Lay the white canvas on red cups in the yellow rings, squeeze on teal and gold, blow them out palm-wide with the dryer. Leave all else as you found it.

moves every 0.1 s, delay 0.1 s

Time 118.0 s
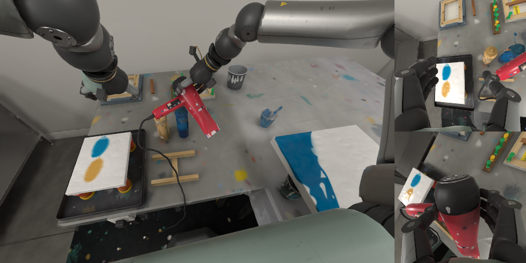C551 R488591377445581521567527569071t500453645i523541646m500542647r477542647e592522320 L442572345469578554595531509089t500554645i523448647m500448647r477447647e406485268

R486489502 L542507505e546493513
R496495499 L531505503e532500511
L516502501
L504500500
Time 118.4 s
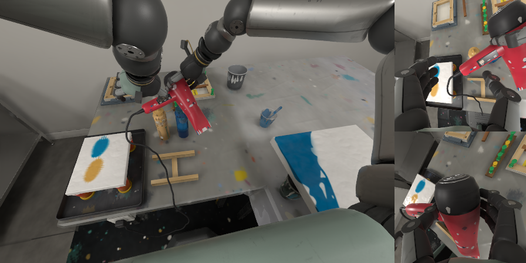C551 R482587378445580523568528568071t500453645i523541646m500542646r477542647e586520322 L458575347469578554595531509089t500554645i523448647m500448647r477447647e425482274

hold
hold
hold
L500499498
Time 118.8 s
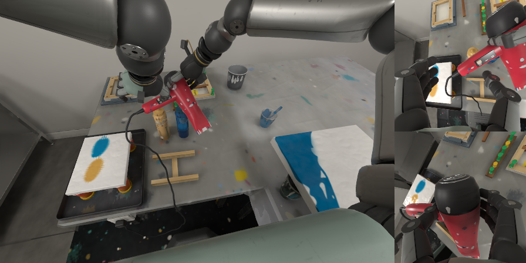C551 R483587378445580523568528568071t500453645i523541646m500542646r477542647e586520322 L459575348469578554595531509089t500554645i523448647m500448647r477447647e426483274

hold
hold
hold
hold
